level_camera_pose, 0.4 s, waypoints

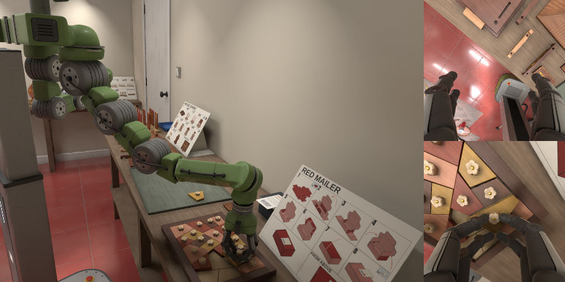R 105 588 732, 0 100 0, 95 0 -33, 17, tips 18 -16 146, 18 16 146, -18 10 144, -18 -8 144. L -602 430 1699, 0 100 0, 90 0 -43, 126, tips 18 74 147, 18 -74 147, -18 -74 147, -18 74 147. Base. Camera 640, 1 30 95, 100 -4 0
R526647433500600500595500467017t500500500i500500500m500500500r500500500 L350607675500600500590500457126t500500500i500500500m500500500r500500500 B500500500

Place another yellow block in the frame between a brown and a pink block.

R526649433500600500595500467007t500505498i500495499m500501501r500499501 L349607675500600500590500457126
